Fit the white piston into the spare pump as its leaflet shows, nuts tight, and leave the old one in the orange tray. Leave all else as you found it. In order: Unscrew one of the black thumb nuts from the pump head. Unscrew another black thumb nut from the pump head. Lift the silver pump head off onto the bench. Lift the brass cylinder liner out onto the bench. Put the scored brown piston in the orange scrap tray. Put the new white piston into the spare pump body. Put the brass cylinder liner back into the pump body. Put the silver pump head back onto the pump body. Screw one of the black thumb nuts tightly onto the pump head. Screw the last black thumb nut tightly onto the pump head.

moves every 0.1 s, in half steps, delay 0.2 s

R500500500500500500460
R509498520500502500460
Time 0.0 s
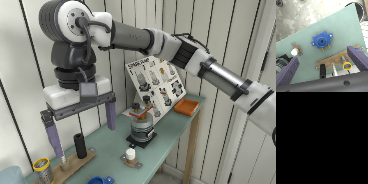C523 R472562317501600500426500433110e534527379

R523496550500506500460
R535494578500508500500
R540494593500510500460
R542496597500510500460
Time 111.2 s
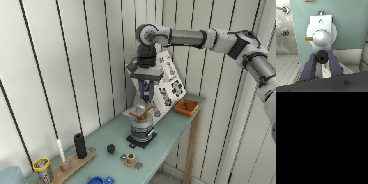C523 R507573389500600500413500549027e596526403

R502506502500610500500e504502501
R502506502500610500500e502506502
R502506500500610500500
R502504500500610500500e502500500
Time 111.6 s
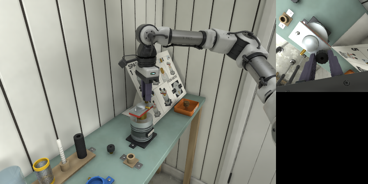C523 R507573390500600500476500597027e596527403

R502504500500610500500e502500500
R502504500500610500500e500506502
R502504500500610500500e502498498
R502502500500610500500e500506502
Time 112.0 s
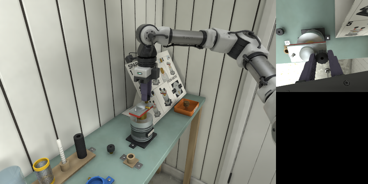C523 R507573390500600500554500584027e596526403

R502502498500610500500e502498500
R502502498500610500500e500504502
R502502498500610500500e502496498
R500500498498610500500e500506502
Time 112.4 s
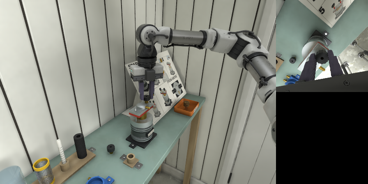C523 R507573390500600500598500518027e596526403

R500500498498610500500e502498500
R500500498500602502511
R500500498500564502500
hold
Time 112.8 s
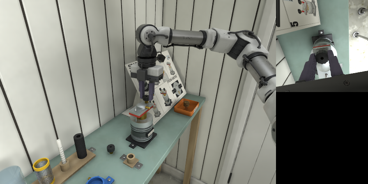C523 R507573390500600500581500441027e596526403

hold
R500500502500492500500
R500500500500454500500
R500500500500414500500
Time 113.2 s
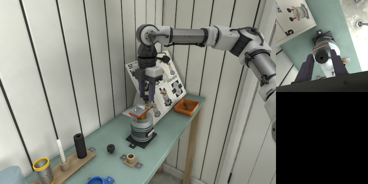C523 R507573390500600500569500427038e597523401

R500500500500396500500e489544519
R500500500500392498500
R500500500502390500500
R500500500502392500500
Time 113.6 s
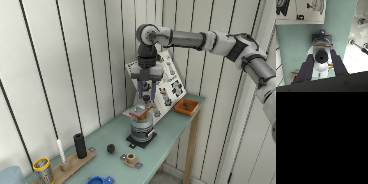C523 R507573390500600500598500481038e596529404

R500500500500392500500e496506501
R500500500500392498500
R500500500500392500500e500494498
R498500500500392500500
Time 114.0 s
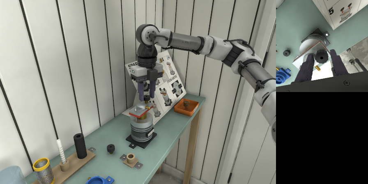C523 R507573390500600500581500559038e594535406

R500500502502392500500e500496498
R500502500500390500500e502496498
R500500500500390500500e500502500
R500500500500392500500e500500500
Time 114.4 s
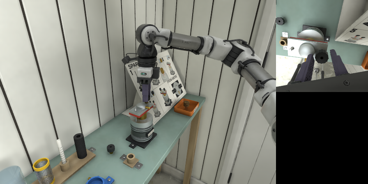C523 R507573390500600500513500599038e594535406

R500500500500392500500
R500498500500392500500e502494498
R500500500500392500500
R500500500502392500500e500496498
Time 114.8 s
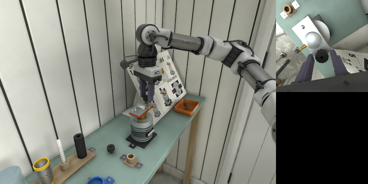C523 R507573390500600500436500577038e594536406

R500502500500392500500e500496498
R500500500500392498500e498498500
R500500500500390498500e500498500
R500500500500390500500
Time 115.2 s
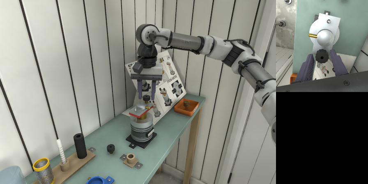C523 R507573390500600500400500507038e594535406

R500500500500392500500e502500500
R500500500500400500500e502494498
R500498500502438500500
R500500500500476500500
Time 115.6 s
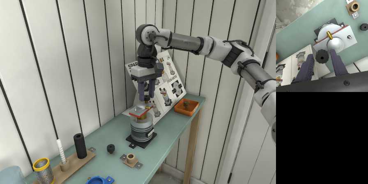C523 R507573390500600500426500433038e594535406

R500500500500496500500
R500500500500500500478
hold
hold
hold
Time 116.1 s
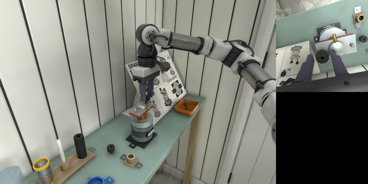C523 R507573390500600500441500420038e594535406

hold
hold
R500500500500508500500
R500500500500546500500
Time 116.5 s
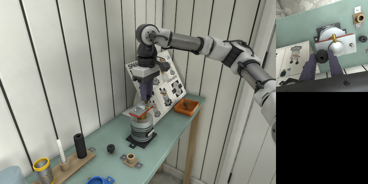C523 R507573390500600500440500420027e594535406

R500500500500586500500
R500500500500606500500
R500500500500608500500
R502502500500608500500
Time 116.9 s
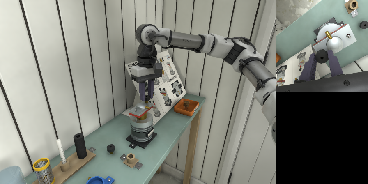C523 R507573390500600500412500452027e594532405

R502500500500608500500e505486495
R500500500500608500500e502496498
R500500500500608502500e500506502
R500500500500610502500e502502500
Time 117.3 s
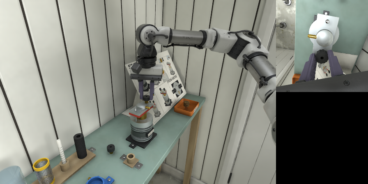C523 R507573390500600500405500531027e596526403

R500500500500610502500e502504502
R502500500500608502500e502500500
R502500500500608500500e502504502
R502500500500608500500e502500500
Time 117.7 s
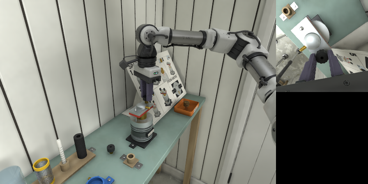C523 R507573390500600500458500591027e596526403

R502500500500608500500e500506502
R502500500500610500500e502498498
R500500500500610500500e500502500
R500500500500608500500e502500500
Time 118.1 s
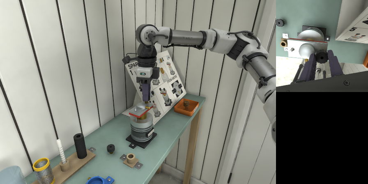C523 R507573390500600500536500593027e596527403

R502500500500608500500e502504502
R502502500500608500500
R502500500500608502500e502500500
R500502500500610502500e502500500
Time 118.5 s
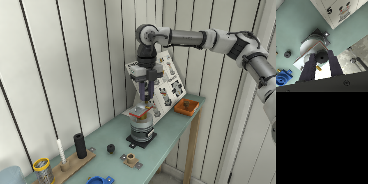C523 R507573390500600500593500537027e596527403

R500500500500610500500e500506502
R500500500500608500500e502498498
R500502500500600502511
R500502500500564502500
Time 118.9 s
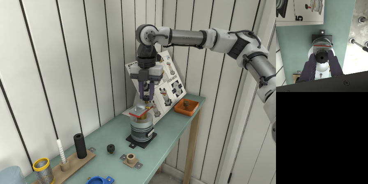C523 R507573390500600500591500458027e596526403

hold
R500500500500504500500
hold
hold
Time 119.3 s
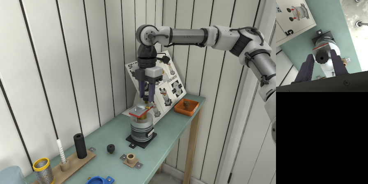C523 R507573390500600500568500427038e597523401

hold
R500500500500454500500
R500500500500408500500
R500500502500392500500e491544519
R500500500502392500500
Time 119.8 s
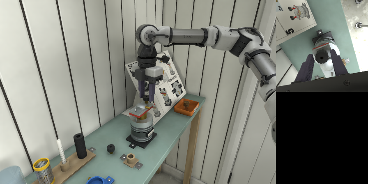C523 R507573390500600500577500436038e596524402

R500500500502392500500
R500500500502392500500
R500500500500392498500e497510504
R500500500500390498500
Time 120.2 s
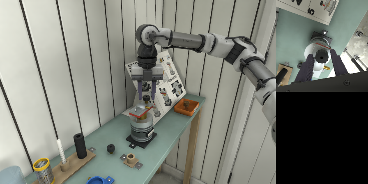C523 R507573390500600500599500512038e595533405

R500500500500390500500e500500500
R500502500500392500500e502500500
R500500500502392500500e500500500
R500500500500392500500e500496498
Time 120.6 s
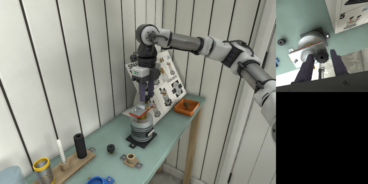C523 R507573390500600500559500581038e594535406

R500500500500392500500
R500500500500392500500e500494498
R500500500500392500500
R500498500500392500500e500498500
